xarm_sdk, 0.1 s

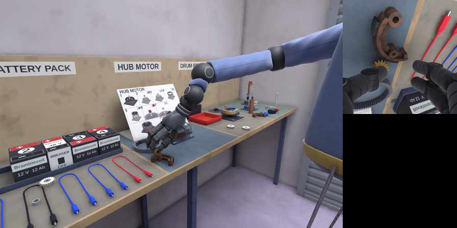R 609 367 60, 20 54 -82, -52 77 38, 40, tips 0 -32 176, 15 30 178, -15 30 178. Base. Camera -87 535 386, 92 -31 -25, -33 -95 -2
arm.set_servo_cartesian([608.7, 366.8, 59.9, 155.0, 25.6, -157.3])
arm.set_gripper_position(221)
arm.move_thumb(0.0, -31.8, 176.3)
arm.move_index(15.2, 30.1, 178.0)
arm.move_middle(-15.2, 30.4, 177.9)
base.move(0.0, 0.0, 0.0)

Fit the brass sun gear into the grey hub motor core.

arm.set_servo_cartesian([616.7, 370.5, 62.0, 156.3, 24.1, -157.7])
arm.set_gripper_position(223)
arm.move_thumb(0.0, -31.7, 176.6)
arm.move_index(15.2, 30.3, 177.9)
arm.move_middle(-15.2, 30.6, 178.1)
